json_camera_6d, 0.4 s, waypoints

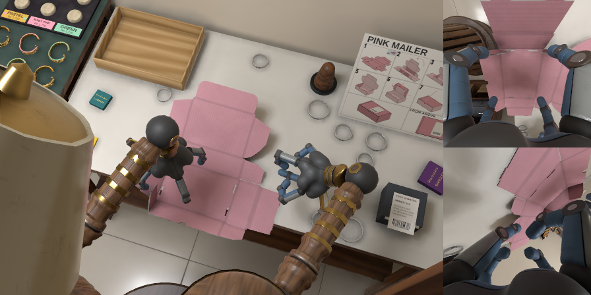R 182 74 1487, -61 -2 79, -63 -60 -50, 15, tips 0 0 178, 34 0 132, 0 34 132, -34 0 132. L -143 77 1474, 0 41 91, -45 -82 37, 162, tips 0 93 179, 88 0 179, 0 -88 179, -90 0 179. Base. Camera 2301, -1 -41 -91
{"right": {"position": [0.182, 0.074, 1.487], "rotation": [-0.478, 0.803, -0.355, -0.628, -0.595, -0.501], "gripper": 0.015, "thumb": [0.000, 0.000, 0.178], "index": [0.034, 0.000, 0.132], "middle": [0.000, 0.034, 0.132], "ring": [-0.034, 0.000, 0.132]}, "left": {"position": [-0.143, 0.077, 1.474], "rotation": [-0.895, 0.408, -0.180, -0.446, -0.816, 0.367], "gripper": 0.162, "thumb": [0.000, 0.093, 0.179], "index": [0.088, 0.000, 0.179], "middle": [0.000, -0.088, 0.179], "ring": [-0.090, 0.000, 0.179]}, "base": [0.000, 0.000, 0.000]}

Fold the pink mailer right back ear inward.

{"right": {"position": [0.182, 0.074, 1.487], "rotation": [-0.478, 0.803, -0.355, -0.628, -0.595, -0.501], "gripper": 0.015, "thumb": [0.000, 0.000, 0.178], "index": [0.034, 0.000, 0.132], "middle": [0.000, 0.035, 0.132], "ring": [-0.034, 0.000, 0.132]}, "left": {"position": [-0.125, 0.088, 1.494], "rotation": [-0.895, 0.409, -0.178, -0.446, -0.816, 0.367], "gripper": 0.132, "thumb": [0.000, 0.080, 0.179], "index": [0.069, 0.000, 0.179], "middle": [0.000, -0.068, 0.179], "ring": [-0.072, 0.000, 0.179]}, "base": [0.000, 0.000, 0.000]}
